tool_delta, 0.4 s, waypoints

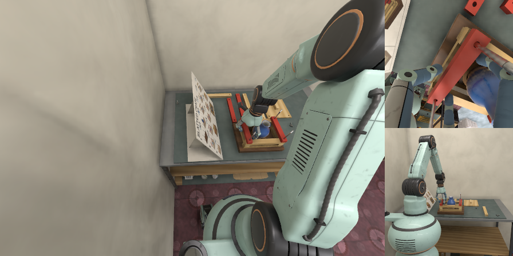R 287 627 395, 2 100 1, 100 -2 5, 75, tips 0 -21 147, 50 29 146, -50 29 146. Base. Camera 737, 0 84 54, 100 0 0

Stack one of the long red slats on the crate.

R516502348500500500499t500500500i500500500m500500500 B500500500
